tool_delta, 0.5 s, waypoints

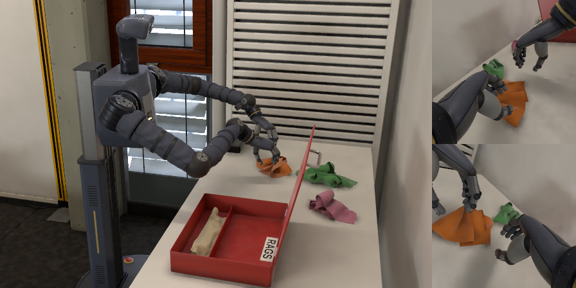R 217 859 1929, 20 97 11, 97 -21 8, 36, tips 15 21 124, 21 72 125, 4 72 125, -13 73 121, -28 75 109. L 214 848 2063, -4 95 -32, -79 17 59, 36, tips 15 -21 125, 21 -72 125, 4 -72 125, -12 -73 122, -28 -75 109. Base. Camera 1747, 0 38 93, 100 0 0

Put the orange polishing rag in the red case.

R521500502501501496501t500500500i500500500m500500500r500501500l500501500 L489517495500500497501t500500500i500500500m500499500r500499500l500500500 B501500487
